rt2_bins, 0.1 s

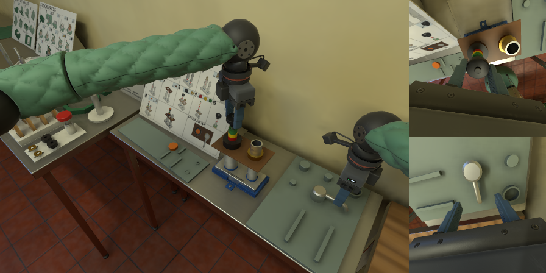R 741 -647 79, 0 0 -100, 86 -50 0, 65. L 838 -346 218, 0 1 -100, -87 -49 -1, 40. Base. Camera 310 -368 637, 72 14 -68, 16 -99 -3

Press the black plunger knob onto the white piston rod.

0 128 128 128 128 128 128 105 128 128 128 127 128 128 127 128 128 128
